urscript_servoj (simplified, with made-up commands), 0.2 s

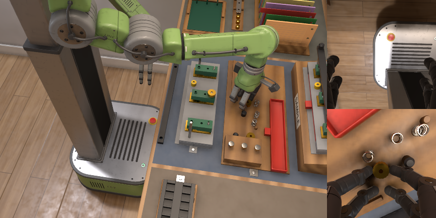R joints -13 -10 62 40 143 112 -83, 503 -102 842, 0 -1 -100, -50 -86 0, 24, tips 18 -20 147, 18 19 147, -18 12 147, -18 -12 147. L joints -22 -37 2 88 164 61 -85, 127 179 602, 0 0 -100, 0 -100 0, 126, tips 18 74 147, 18 -74 147, -18 -74 147, -18 74 147. Torso joints 774. Base. Camera 357 -750 1692, -10 55 -83, 99 17 -1
right: servoj([-0.2257, -0.1687, 1.0788, 0.6926, 2.4975, 1.9527, -1.4546])
right: rq_move(207)
right: set_thumb([0.018, -0.020, 0.147])
right: set_index([0.018, 0.019, 0.147])
right: set_middle([-0.018, 0.012, 0.147])
right: set_ring([-0.018, -0.012, 0.147])
left: servoj([-0.3758, -0.6490, 0.0291, 1.5334, 2.8536, 1.0697, -1.4828])
left: rq_move(0)
left: set_thumb([0.018, 0.074, 0.147])
left: set_index([0.018, -0.074, 0.147])
left: set_middle([-0.018, -0.074, 0.147])
left: set_ring([-0.018, 0.074, 0.147])
set_torso([0.774])
set_base([0.000, 0.000, 0.0000])

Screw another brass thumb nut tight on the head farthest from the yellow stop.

right: rq_move(245)
right: set_thumb([0.018, -0.007, 0.142])
right: set_index([0.018, -0.001, 0.139])
right: set_middle([-0.018, -0.003, 0.139])
right: set_ring([-0.018, 0.003, 0.139])
set_base([0.000, 0.000, 0.0001])
